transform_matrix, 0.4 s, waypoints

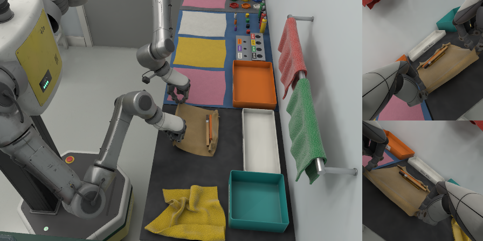R 527 -35 56, 1 0 -100, 100 4 1, 0, tips 17 43 134, 18 58 135, 7 49 68, -11 46 60. L 529 154 56, 2 0 -100, -99 12 -2, 0, tips 17 -43 132, 18 -58 133, 7 -49 67, -11 -46 60. Base. Camera 608 -766 1036, -5 64 -77, 100 7 0
right matrix: -0.035 0.999 0.014 0.527 0.999 0.035 -0.004 -0.035 -0.005 0.014 -1.000 0.056; gripper: 0.000; thumb: 0.017 0.043 0.134; index: 0.018 0.058 0.135; middle: 0.007 0.049 0.068; ring: -0.011 0.046 0.060
left matrix: -0.122 -0.992 0.022 0.529 -0.993 0.122 -0.002 0.154 0.000 -0.022 -1.000 0.056; gripper: 0.000; thumb: 0.017 -0.043 0.132; index: 0.018 -0.058 0.133; middle: 0.007 -0.049 0.067; ring: -0.011 -0.046 0.060
base: 0.000 0.000 0.000

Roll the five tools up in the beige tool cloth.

right matrix: -0.036 0.999 0.021 0.524 0.999 0.036 -0.002 -0.036 -0.003 0.021 -1.000 0.034; thumb: 0.018 0.059 0.128; index: 0.020 0.043 0.129; ring: -0.012 0.046 0.061
left matrix: -0.122 -0.992 0.022 0.525 -0.993 0.122 -0.002 0.155 -0.001 -0.022 -1.000 0.035; thumb: 0.018 -0.054 0.128; index: 0.020 -0.049 0.129
base: 0.000 -0.001 -0.001
